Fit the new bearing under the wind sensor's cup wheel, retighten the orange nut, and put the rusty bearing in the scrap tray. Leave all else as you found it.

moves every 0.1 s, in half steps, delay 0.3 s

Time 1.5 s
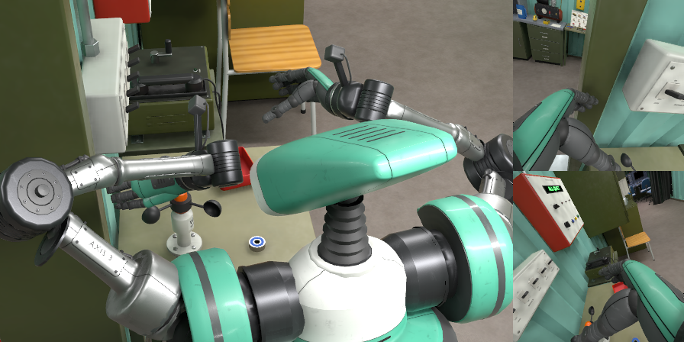C538 R506684540413547515515496599096t515488623i521606624m504606625r487607622l472604602e610713527 L449705511476565572595500531096t515512623i521394624m504394625r487393622l472396602e425654432

hold
B499496500
B497486500
B495472500
B493463500
B492460500
B493465500
B495476500
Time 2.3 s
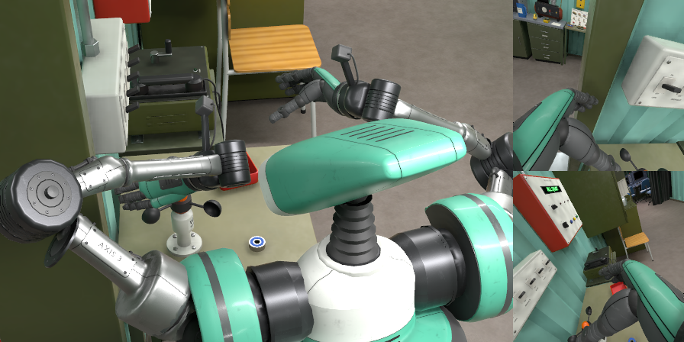C538 R511684541413547515515496599096t515488623i521606624m504606625r487607622l472604602e615713527 L454706512477565572595500531096t515512623i521394624m504394625r487393622l472396602e430654433

B498490501
B500496505
B502494512
R497500500 B503487520
B503480528
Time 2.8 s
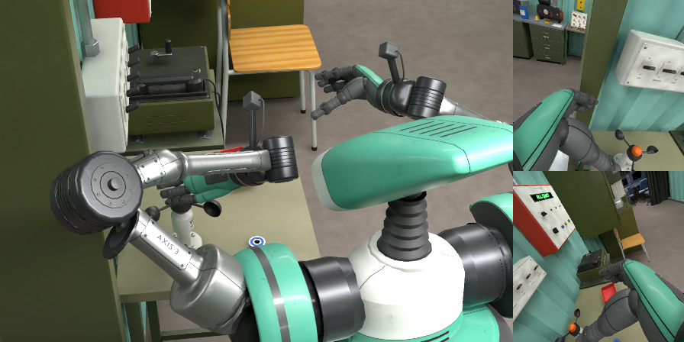C538 R527684542413546515515497599096t515488623i521606624m504606625r487607622l472604602e630713529 L470705513476565572595501532096t515512623i521394624m504394625r487393622l472396602e445654435

B504474536
B505469544
B507465551
B508461558
B509457564
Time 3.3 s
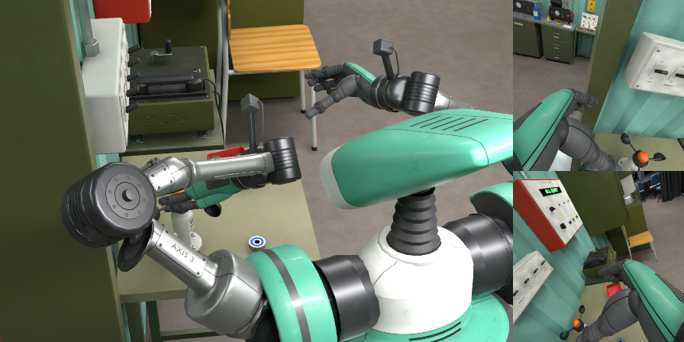C538 R524684544412546505504496600096t515488623i521606624m504606625r487607622l472604602e628713542 L470705509468565569591500541096t515512623i521394624m504394625r487393622l472396602e454654428

B510453569
B510449574
B511446578
B512443582
B513442585
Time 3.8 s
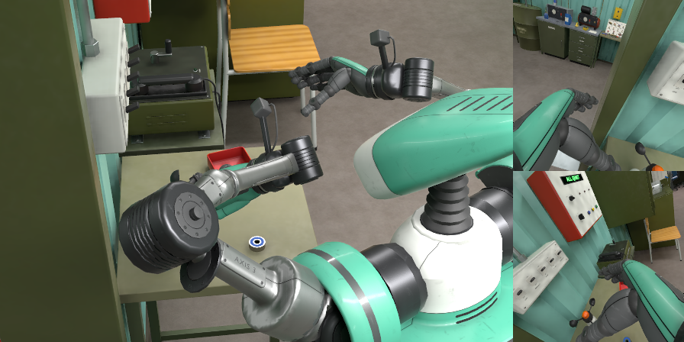C538 R519684546412547488484496599096t515488623i521606624m504606625r487607622l472604602e623713562 L473705501455565561581500559096t515512623i521394624m504394625r487393622l472396602e471654420

B514440588
B514439590
B514438591
B514439591
B514439590
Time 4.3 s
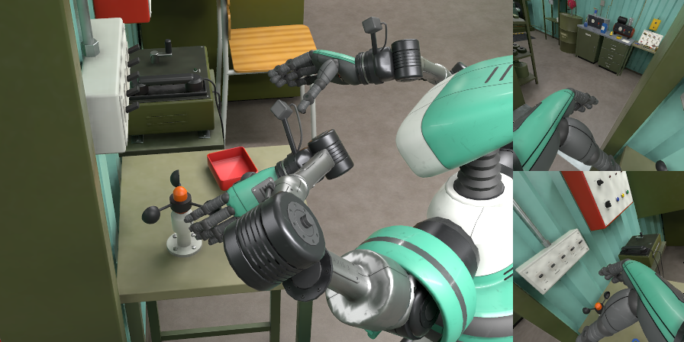C538 R512684548420547463456496590096t515488623i521606624m504606625r487607622l472604602e608713593 L482705492439565546560500580096t515512623i521394624m504394625r487393622l472396602e503654413

B513440589
B513441587
B513443584
B512445581
B511448576
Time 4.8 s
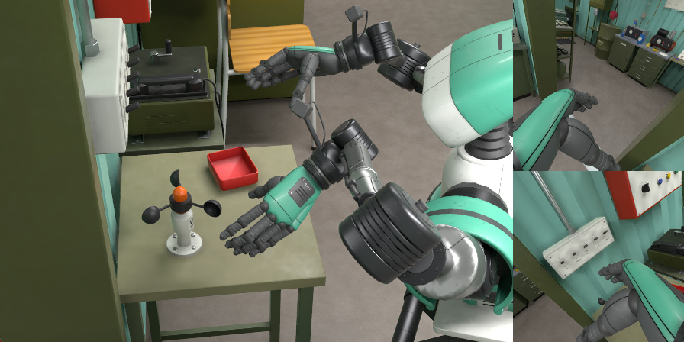C538 R504684547437547438428496569096t515488623i521606624m504606625r487607622l472604602e575713624 L494705484427565522530500595096t515512623i521394624m504394625r487393622l472396602e544654418

B510451572
B509454566
B508458561
B507463554
B506468547
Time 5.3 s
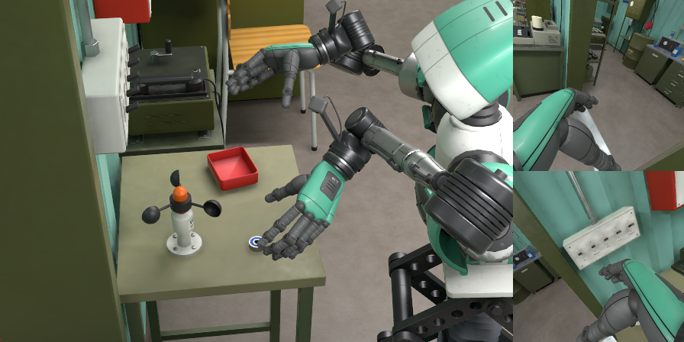C538 R498684545456547423413496548096t515488623i521606624m504606625r487607622l472604602e547713638 L505705481424565503504500600096t515512623i521394624m504394625r487393622l472396602e571654431

B505473540
B504478532
B503483525
B501489516
B501494508
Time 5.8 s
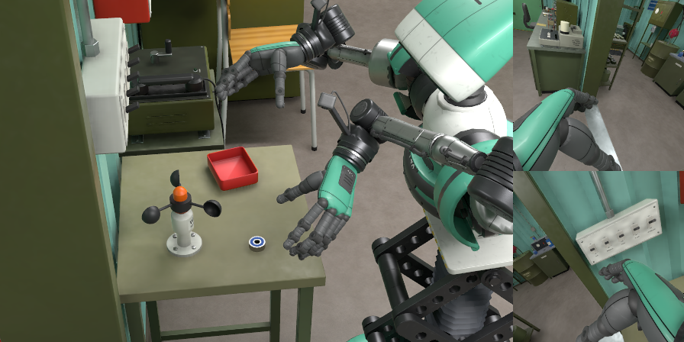C538 R495684543468547418406497535096t515488623i521606624m504606625r487607622l472604602e531713642 L511705481425565491489500599096t515512623i521394624m504394625r487393622l472396602e583654440

hold
hold
hold
hold
L502498501
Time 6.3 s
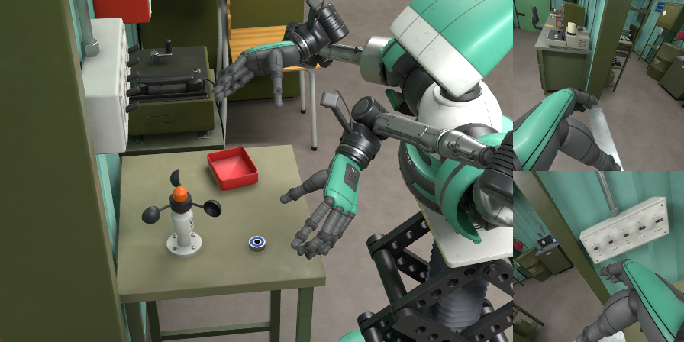C538 R494684542471547416405496531096t515488623i521606624m504606625r487607622l472604602e525713643 L513706481425565488485500599096t515512623i521394624m504394625r487393622l472396602e587654444

hold
hold
hold
R503490500e505486504 L500492500e517474515
R504474501e512462511 L503474500e539438537
R506454502e518442513 L504454501e552410553
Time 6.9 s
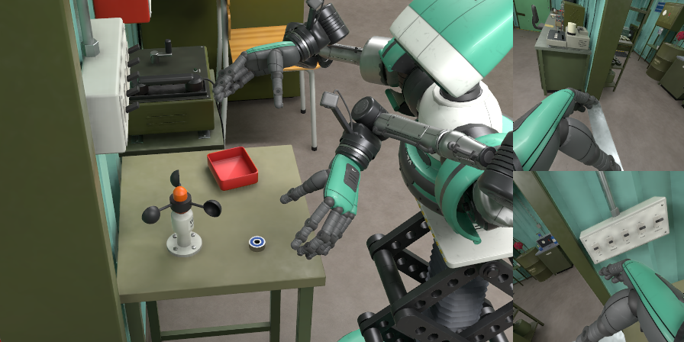C538 R494684542471547416405496531096t515488623i521606624m504606625r487607622l472604602e525713643 L513705481425565488485500599096t515512623i521394624m504394625r487393622l472396602e587654444

R505448504e519436512 L507446501e549406554
R502450501e518440510 L503450500500500500500e537414549
R497462497e518448510 L498462499e519430536
R494480498e513466509 L496480499e501456517
R493496499e509484508 L496496499
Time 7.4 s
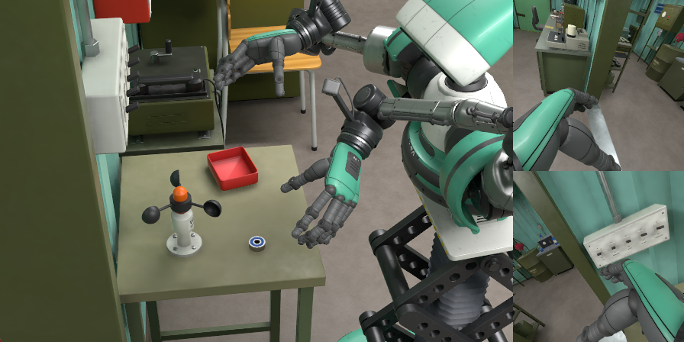C538 R495676543471546416405496531096t515488623i521606624m504606625r487607622l472604602e527704645 L513698481425565488485500599096t515512623i521394624m504394625r487393622l472396602e596639453

Re502500501
hold
hold
hold
hold
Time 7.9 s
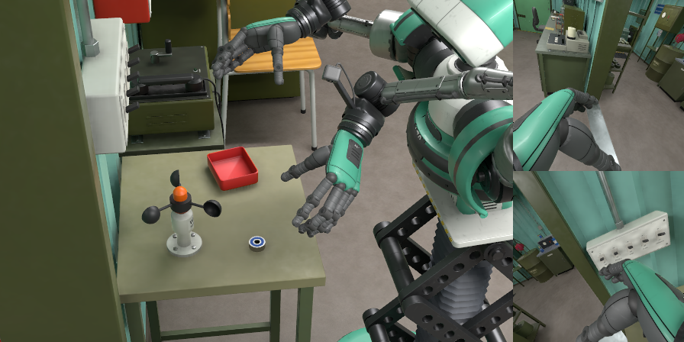C538 R494672542471547416405497531096t515488623i521606624m504606625r487607622l472604602e530696647 L513693481425565488485500599096t515512623i521394624m504394625r487393622l472396602e597629457

L501500498503498500500
R500500500 L501506498511496499500e505502494
L504512498523494499500e513506488
L507518501535490499500e521512479
L510522504550486501500e528518468
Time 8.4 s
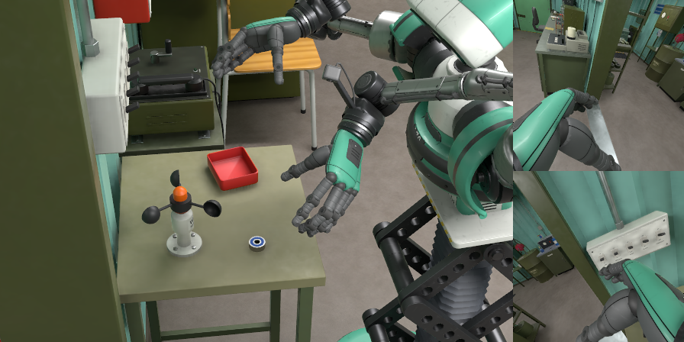C538 R494671542471547416405496531096t515488623i521606624m504606625r487607622l472604602e530696646 L513693481425565488485500599096t515512623i521394624m504394625r487393622l472396602e597630457

L511524509562482502500e533524462
L508522521575480505500e538530456
L505516534588476506500e541540453
L500502548603474508500e543550448
L494482561615470508500e542560443
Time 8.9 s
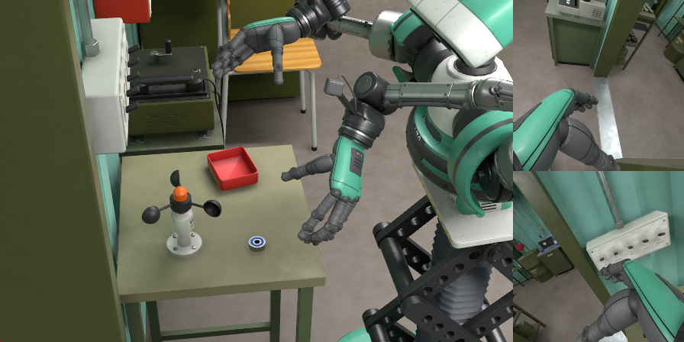C538 R494671542471547416405496531096t515488623i521606624m504606625r487607622l472604602e530696647 L514698482425566504476467591096t515512623i521394624m504394625r487393622l472396602e603633451

L487458569625468509500e539568444
L479428567635464510500e535580442
L472398556645462508500e528590444
L467372538652462503500e516600445
L461356508657462497500e505606449
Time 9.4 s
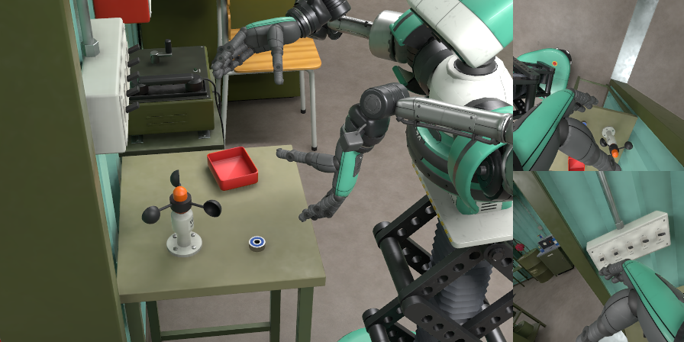C538 R494671542471547416405496531096t515488623i521606624m504606625r487607622l472604602e530696647 L514695496416541536465409522096t515512623i521394624m504394625r487393622l472396602e613645439

L457354476661464490500e491610455
L453366445662466482500e478614462
L447394424661470471500e463612470
L438432413658476460500
L432474419651484449500
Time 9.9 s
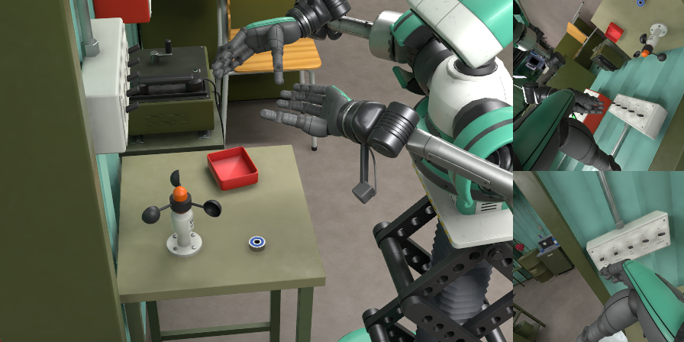C538 R494671542471547416405496531096t515488623i521606624m504606625r487607622l472604602e530696646 L505662502403494525479462410096t515512623i521394624m504394625r487393622l472396602e616669426

L431508445645496438500
L435534480639508430500
L441552515631516423500
L451566547618520420500
L457600558590514416500
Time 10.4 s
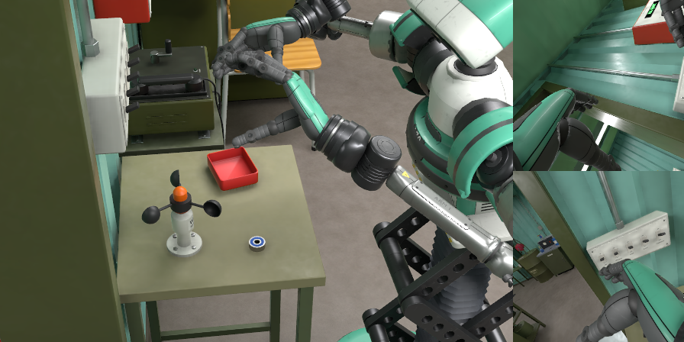C538 R494671542471547416405496531096t515488623i521606624m504606625r487607622l472604602e530696646 L490649482402516509508583444096t515512623i521394624m504394625r487393622l472396602e604693422

L463654545548502412500
L479692527513496413500
L501696517498496418500e488506505
L522676514491498425500e489502504
L536650513490502433500e489500504
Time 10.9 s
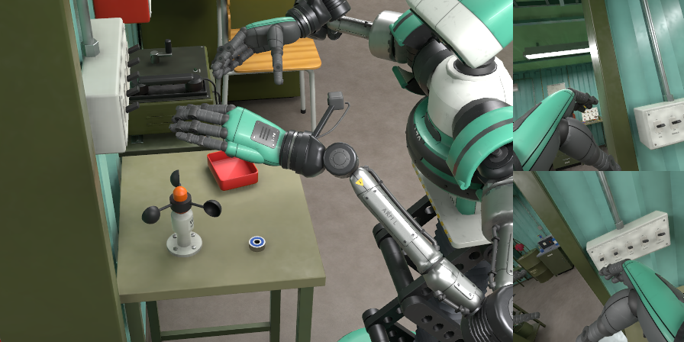C538 R494671543471547416405496531096t515488623i521606624m504606625r487607622l472604602e530696646 L477678493436559549573565518096t515512623i521394624m504394625r487393622l472396602e584708427

L542624513489504443500e488504505
L540596512490504454500e488502505
L536570508493504465500
L526546504496504475500
L514524502
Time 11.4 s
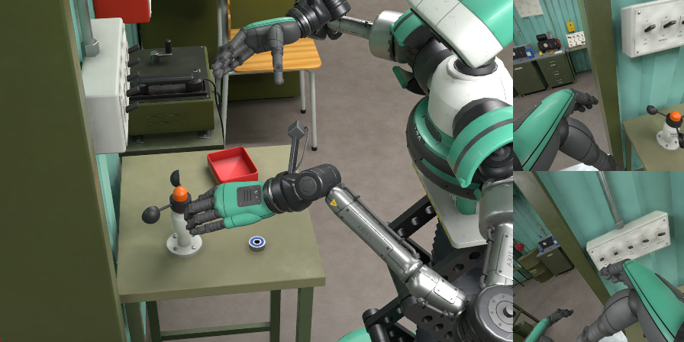C538 R494671542471547416405496531096t515488623i521606624m504606625r487607622l472604602e530696646 L484717496476586545597518516096t515512623i521394624m504394625r487393622l472396602e582709427

hold
L503500500498500499500
hold
hold
hold
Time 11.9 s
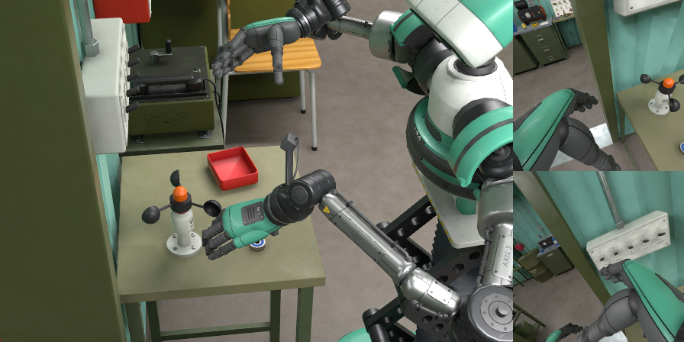C538 R494671542471547416405496531096t515488623i521606624m504606625r487607622l472604602e530696646 L490728497494590542599501513096t515512623i521394624m504394625r487393622l472396602e581710428

Lm500503500
Li498500500m500520498r500513502l500503502
Li496500500m500547483r500540494l502524507
Li495500500m502555459r502561468l506556494
Lm503538455r503550450l507560465
Li498500500m502514468r502523458l504536454
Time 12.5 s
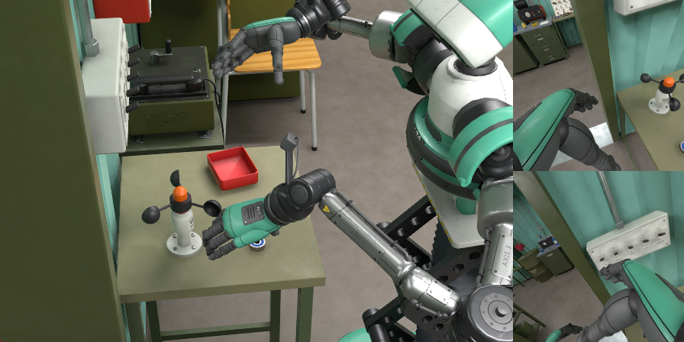C538 R494671542471547416405496531096t515488623i521606624m504606625r487607622l472604602e530696646 L490728497494591542599500513096t515512623i521394624m504401625r488396622l472396603e581710428

Lr501504479l501508466
Ll500499486
Lr500500495
R501500498 Lr500500495l501500498
R507502492495496496500 Lr500500498
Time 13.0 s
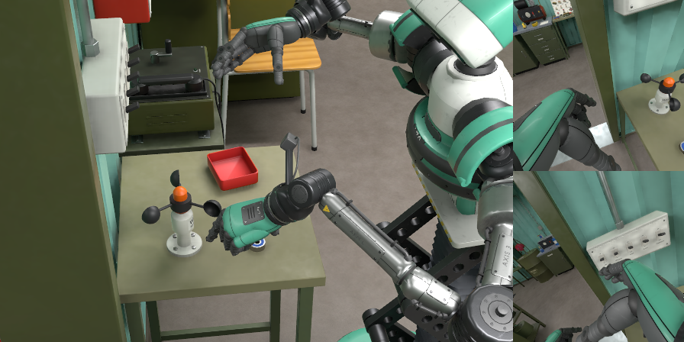C538 R494671542471547416405496531096t515488623i521606624m504606625r487607622l472604602e530696646 L490728497494591542599500513072t515512623i515395624m506456575r490460571l478461563e581710428

R513504485491492492500e502500501 Lr500500499
R521504476486488485500e502498504
R532506467480482480500e503498503
R541506459474478472500e503500503
R551506454468474464500e503504503
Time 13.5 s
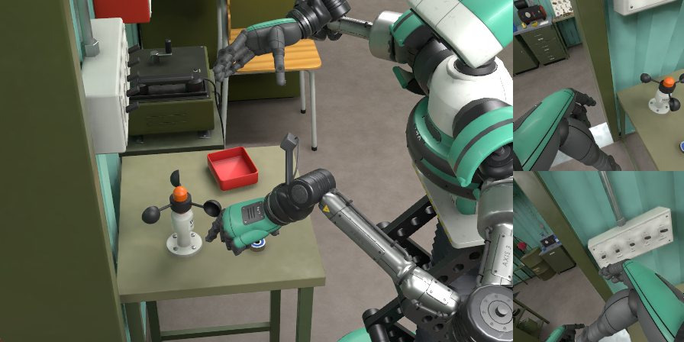C538 R495672541474545414404500529096t515488623i521606624m504606625r487607622l472604602e530697646 L490728497494591542599500513072t515512623i515394624m506456574r490460567l479461560e581710428

R561498452463472454500e503502505
R569494452457470443500e505502507
R575484454452468434500e506500505
R578474460450468424500e505502507 L500500500
R576460468448470414500e505502507
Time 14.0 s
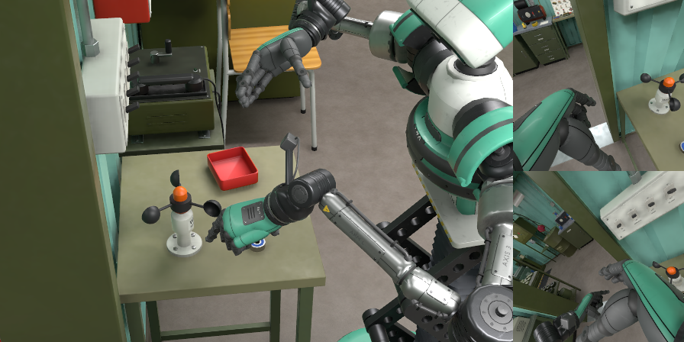C538 R509672529505523403406534503096t515488623i521606624m504606625r487607622l472604602e531697647 L490728497494591542599500513072t515512623i515394624m506456574r490460567l479461560e581709428

R568446477445470401500e505502507
R555434489443472392500e506504508
R534426501444472382500e506504508
R509422511444474373500e506506508
R480422523443478368500e508506509
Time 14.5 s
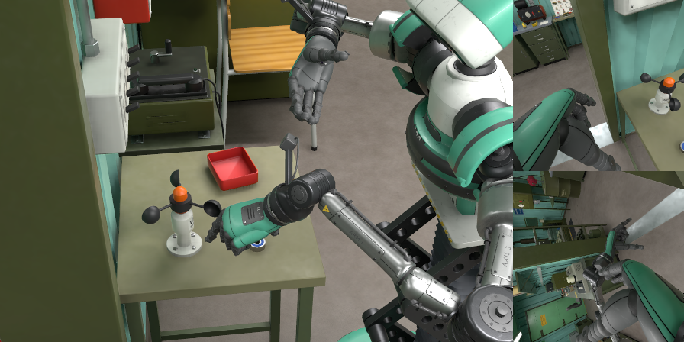C538 R526663520526471408447576461096t515488623i521606624m504606625r487607622l472604602e531697648 L490728497494591542599500513072t515512623i515394624m506456574r490460567l479461560e581710428

R452434530443480362500e506510505
R424452537443482359500e508508507
R402474542441484358500e506508505
R381502547441492358500e506508505
R374534549440496359500e506506505
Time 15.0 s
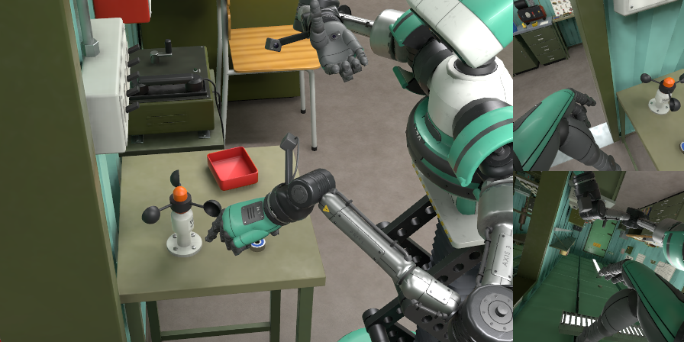C538 R524642525477425438539551423096t515488623i521606624m504606625r487607622l472604602e533697651 L490728497494591542599500513072t515512623i515394624m506456574r490460567l479461560e581710428

R374564552440504362500e506504508
R383590557440512368500e506502505
R398614559444520373500e505504507
R417630561447526382500e506502508
R437640562452532391500e506502505
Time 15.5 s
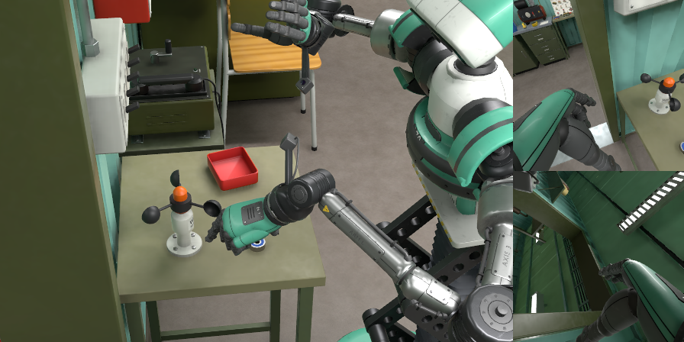C538 R491649539407483466537438431096t515488623i521606624m504606625r487607622l472604602e535699653 L490728497494591542599500513072t515512623i515394624m506456574r490460567l479461560e581710428

R462642565458538399500e506500505
R483640565464542407500e505502504
R501632562471546418500e502498501
R514620560478546428500e502500501
R525604556486542437500e502500501
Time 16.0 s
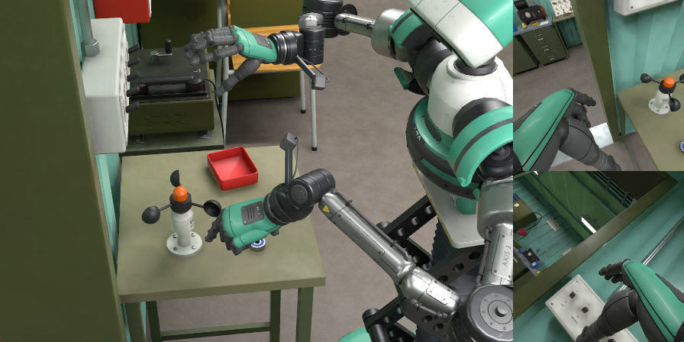C538 R475686555422559479448420469096t515488623i521606624m504606625r487607622l472604602e537700655 L490728497494591542599500513072t515512623i515394624m506456574r490460567l479461560e581710428

R530588553491540447500e502502504
R531572546494536455500
R529556539496530465500
R526542531500524473500e500498500
R521530524502518480500e500494503
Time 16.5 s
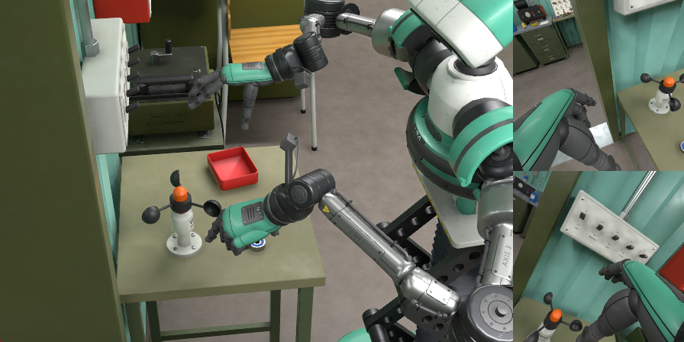C538 R480712568455589488410456503096t515488623i521606624m504606625r487607622l472604602e538700656 L490728497494591542599500513072t515512623i515394624m506456574r490460567l479461560e581710428

R514516515501510487500
R506506505
hold
hold
R500500500
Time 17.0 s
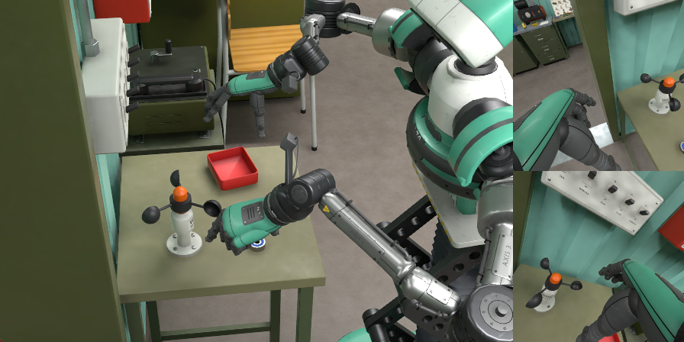C538 R486723575474596493405476522096t515488623i521606624m504606625r487607622l472604602e538700656 L490728497494591542599500513072t515512623i515394624m506456574r490460567l479461560e581710428

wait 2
Ri501500500m501500500r500484501l500495502
Ri502500500r500456492l502471507
Ri502500500m502500500r502438465l506442491
Rr503454448l507442463
Rl505469455
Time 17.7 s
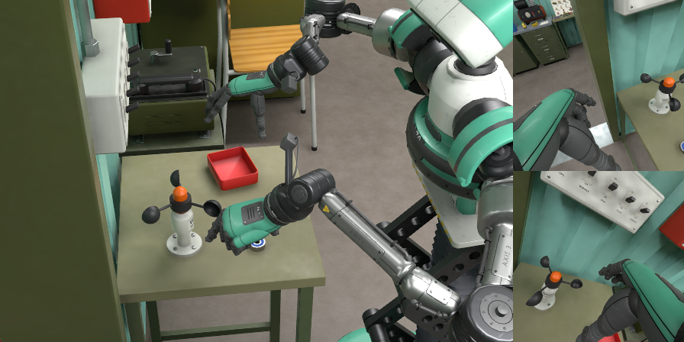C538 R486723575475597493405477522096t515488623i521606624m504606625r487603622l472603603e538700656 L490728497494591542599500513072t515512623i515394624m506456574r490460567l479461560e581710428

Rl501494468
hold
R498500499500502500500t500501500i500495501m500498500r500500496l500500495
R490506494501506498500t500507501i500490501m500493500l500500498
R478514486500510497500t500512501i501486501m500488500
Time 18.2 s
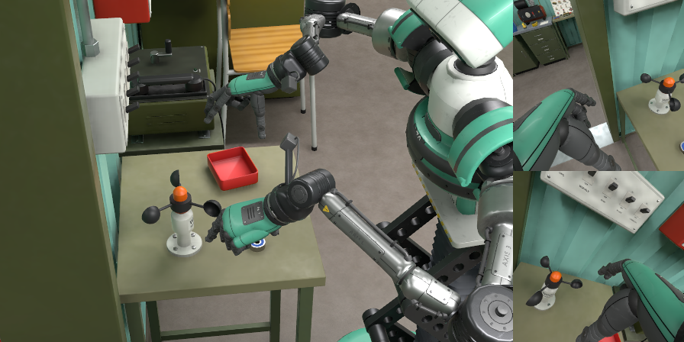C538 R486723575475597493405477522096t515488623i523606624m506606625r490540570l479539562e538700656 L490728497494591542599500513072t515512623i515394624m506456574r490460567l479461560e581710428

R462524477500518494500t500515501i501488500m500488500
R453530472498528490500t500513500i500489500m500488500
R447532469499534489500t500513500i500489500m500488500
R449532471499536489500t500514500i500488500m500488500
R450530472499538489500t500513500i500489500m500488500
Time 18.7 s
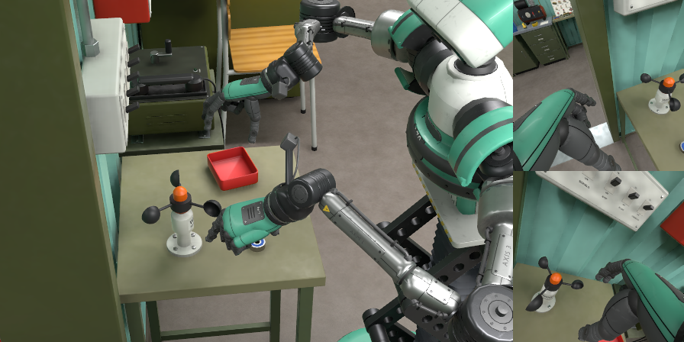C538 R481726572477597495407480531074t515502624i524589626m506593625r490540567l479539560e531703647 L490728497494591542599500513072t515512623i515394624m506456574r490460567l479461560e581710428

R454528473498538490500t500504500i500495500m500490500e465504424
R454528473499538489500t500502500i500497500m500495500e468488427
R454528473499538489500t500499500i500498500m500499500e473474428
R452528473499538489500t501512498i499493499m500495499r500501498l500500499e477466429
R453532475498536490500t500503500i500499500m500499500r500500499l501500500e480468426
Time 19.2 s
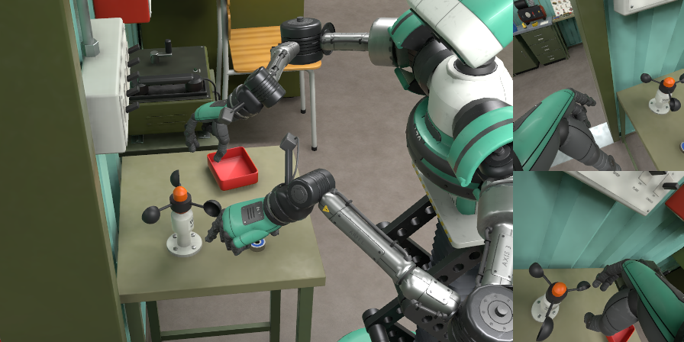C538 R470734566486599499418489557042t515518624i524574626m506576625r490540567l479539560e523705632 L490728497494591542599500513072t515512623i515394624m506456574r490460567l479461560e581710428

R459538480498534490500i500502500e487484430
R466542484498530493500l500500501
R480544490500522494500
R491542495500516497500t500499500
R496534499498508499500
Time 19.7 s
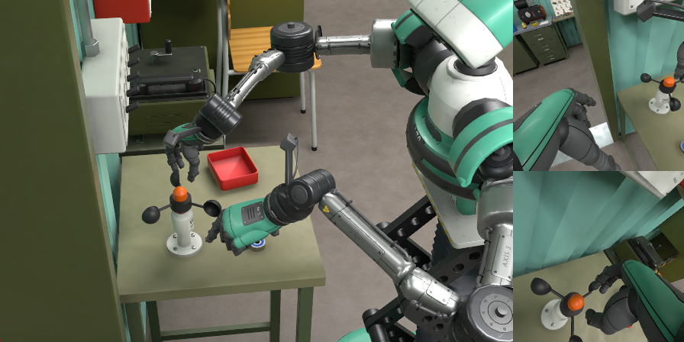C538 R459742560497600501440497580035t515522624i524572625m506573625r490540566l479539559e518699613 L490728497494591542599500513072t515512623i515394624m506456574r490460567l479461560e581710428

R499530502
R500520500500500500500
hold
hold
hold
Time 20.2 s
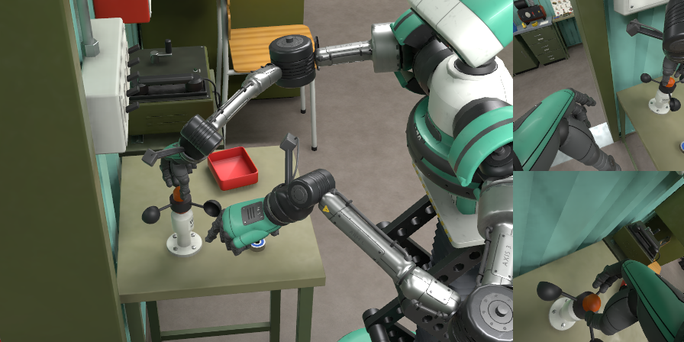C538 R456752558500600500450500587038t515521624i524573625m506573625r490540566l478539560e518703606 L490728497494591542599500513072t515512623i515394624m506456574r490460567l479461560e581709428

hold
R504502501t500502500i500498500m500498500
R504504501500498500500t500507500i500493500m500493500
R504504501500496500500t500511500i500488500m500488500
Rt500510498i500495499m500496499r500501499l500500499
Rt502522493i499491497m500492496r500500497l501500497
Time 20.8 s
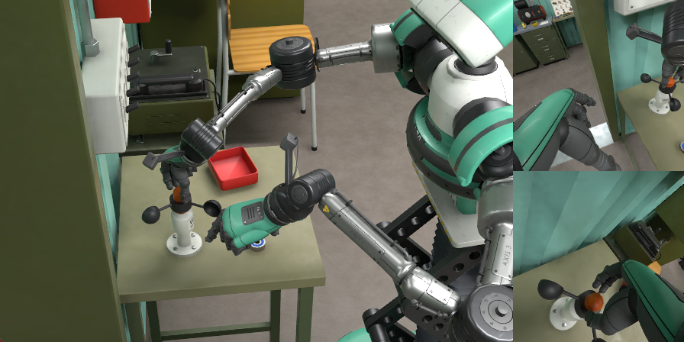C538 R456753558500600500450500587037t515521624i524573625m506573625r490540566l478539560e518703606 L490728497494591542599500513072t515512623i515394624m506456574r490460567l479461560e581709428

R500500500500498500500t504536484i498485494m499486492
R500500503500490500500t504537483i497483494m499483492r500500497l501501497
R500498503500478500500t504538482i497480493m500482492r500500497l501500497
R499498504500464500500t503537483r500500497l500500498
R497498503500450500500r500500497l500500498e503490551
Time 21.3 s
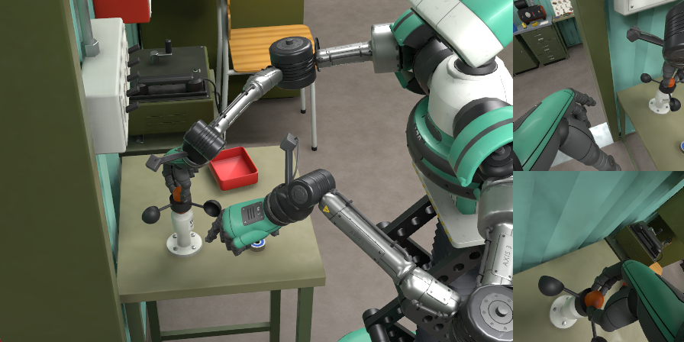C538 R457754558500600500448500585021t516530624i524566625m505565624r490540563l479539557e518704607 L490728497494591542599500513072t515512623i515394624m506456574r490460567l479461560e581709428

R499498502498432499500t500537482m499483493r500500497l500500498
R497500500498416499500
R498500499498404499500t494538482m500486494r500501498l500501498
R498500499498396499500e525490586
R498500496498392499500t490537482
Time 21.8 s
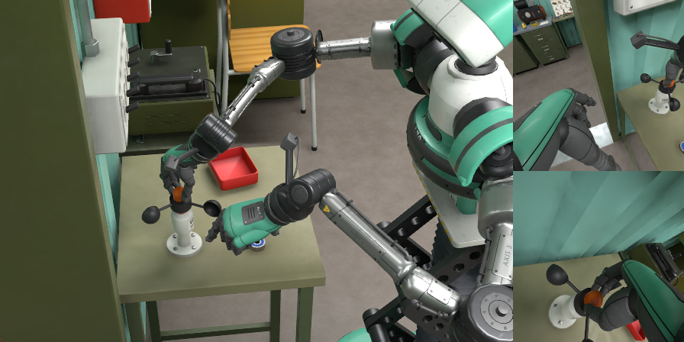C538 R457754558500600500422500563020t523529624i523566625m506563624r491540559l479539554e519703617 L491728497494591542599500513072t515512623i515394624m506456574r490460567l479461560e581709428

R500500497497392500500t497528489i498484495m501490496
R500502500497394500500t500511497i499495499m500495498
R499502502498396499500t506501500i499500500m499496499e518494537
R500502500498398499500
R501500498498400499500
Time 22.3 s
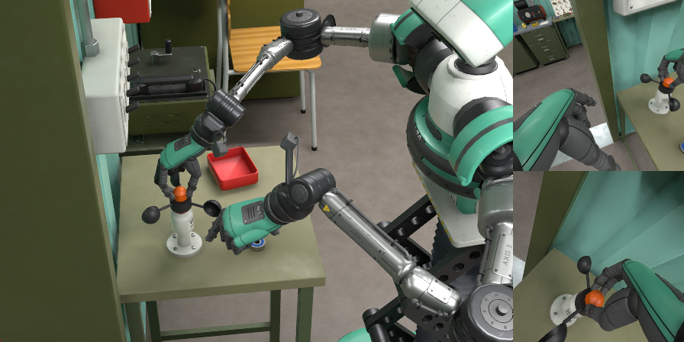C538 R457753558500600500404500472020t520530624i524565625m505565625r491541557l479540552e526702639 L490728497494591542599500513072t515512623i515394624m506456574r490460567l479461560e581709428

R503500497498402499500t491505499m502501500r499499509l500499508
R503500497498400499500t494509498i500495499m501499500r500499503l500499502
R504500498497408500500t498504499i500498500m500499500r500500501
R501500498497422500500t505500500i500501500m499498500r500501495l500501496
R501500498500454500500t505499500i500502500m499499499r500501496l500501497
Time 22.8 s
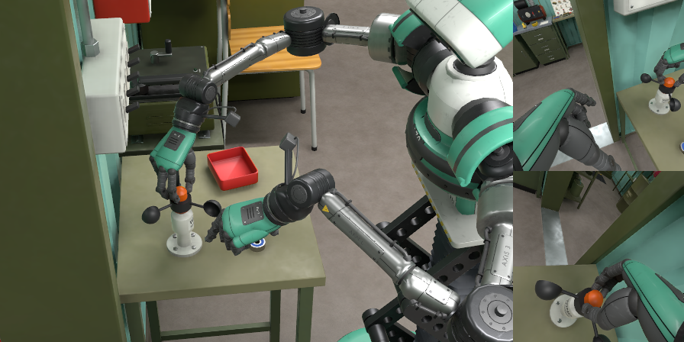C538 R456753558501600501451501413023t523528624i523567625m504564624r490540559l479540554e526703639 L490728497494591542599500513072t515512623i515394624m506456574r490460567l479461560e581710428

R501500498500492500500t503498500i500503500m500501500r500500498
R502500501502538501500t501498500i500503500m500503500r500500499
R502500504502576501500t500496500i500504500m500504500e521484561
R503498503502596501500t496495500m501506500r500500502l501499503
R502498501500598500500t493496500i500502500r500501505
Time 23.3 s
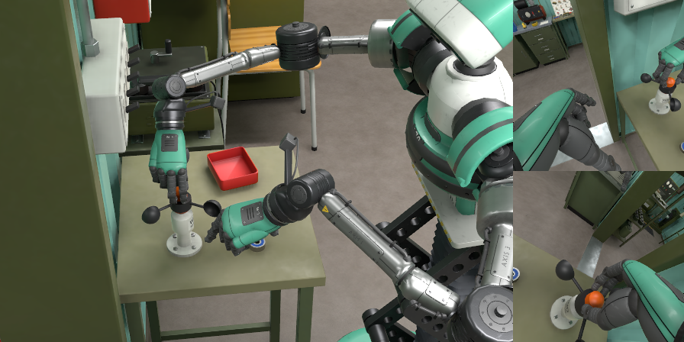C538 R456753558500600500499500400025t524526625i524568625m504565624r490540558l478540552e522706629 L490728497494591542599500513072t515512623i515394624m506456574r490460567l479461560e581710428

R500500497500594500500t493498500m502504501r500500505
R500500497500596500500t495499500l500500502e503494505
R500498497502598501500r500500502
R500498500500604503500t498500500r500500502l500500502
R499498502502612501500
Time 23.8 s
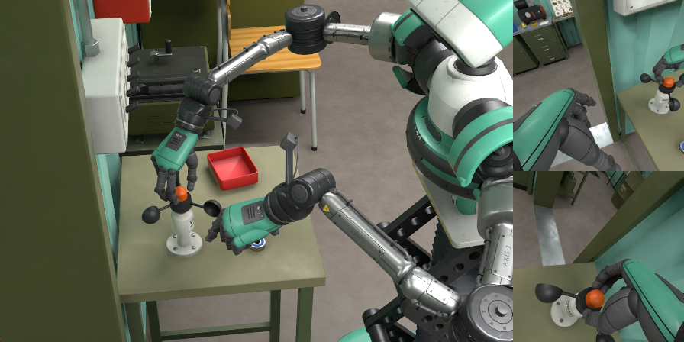C538 R457754558501600501432501426036t518521625i524572625m505572625r491541562l479539555e527701641 L490728497494591542599500513072t515512623i515394624m506456574r490460567l479461560e581710428

R500500500502620501500r499500502l500500502e467502426
R498498499502622501500
R498498499502622501500t500506500i500495500m500495500l500500502
R498498499503622500500r500500501e477508381
R503500500501606498500t500506500i500495500m500494500
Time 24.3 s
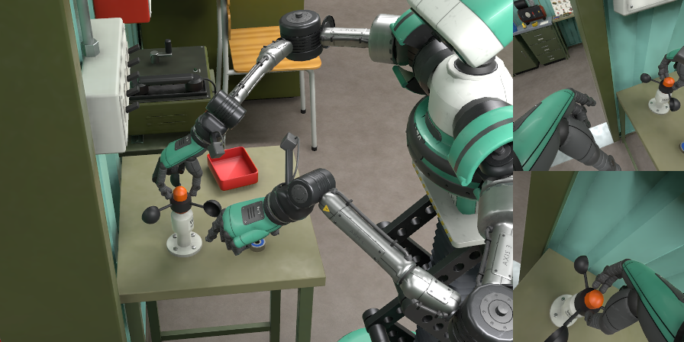C538 R457754558500600499402500519037t515521625i524573625m506573626r490540565l478539558e521702627 L490728497494591542599500513072t515512623i515394624m506456574r490460567l479461560e581710428

R503498500501570498500t500503499i500499499m500499499
R503500503503522497500t502515496i499494498m500494497r500500498l501500499
R502500501501470498500t503526491i499488497m500489495r500500497l501500497
R500500503501426498500t504536484i498483495m499483493e506490572
R500500503498398499500t504537483i498483494m499483493r500500497l501500497
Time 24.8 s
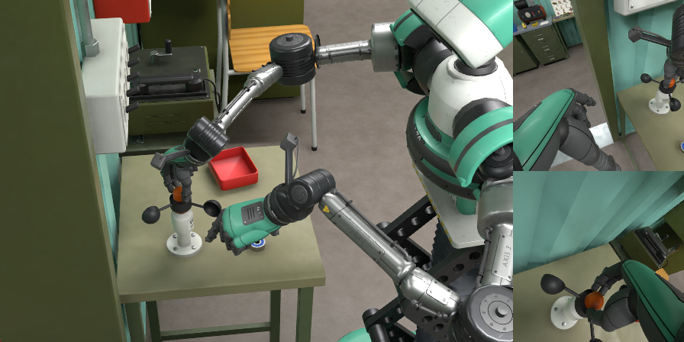C538 R456753558499600499445500584026t515526625i524567625m506567625r490540566l478539559e518703609 L490728497494591542599500513072t515512623i515394624m506456574r490460567l479461560e581710428

R500500503498384499500i497482494m499483493r500500497
R500500503498378499500t503534486i498484495m500484494l501501498e530490606
R500500503498378499500t503530488i498486495m500487495r500500497l500500498
R500502503498380499500t502525491i499488496m501489496l500500498
R502502501498386499500t501519494i498492498m501492498r500501497l500500498e526488555
